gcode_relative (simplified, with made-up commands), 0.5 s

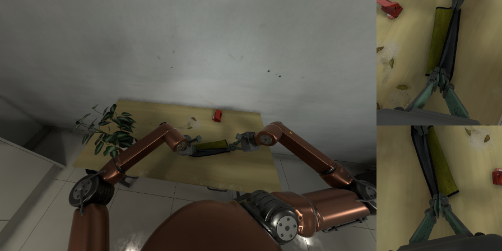R 356 -473 31, 41 16 -90, 81 -53 27, 2. L 482 -281 34, 2 -43 -90, -80 53 -27, 4. Camera 225 -46 743, 48 -36 -80, -60 -80 0

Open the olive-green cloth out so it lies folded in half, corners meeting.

T1 G91 G1 X0.3 Y-0.2 Z-0.6 A-0.1 B-0.4 C0.1 S0.0
T2 G91 G1 X0.0 Y-0.3 Z-1.0 A0.0 B0.0 C0.0 S5.2
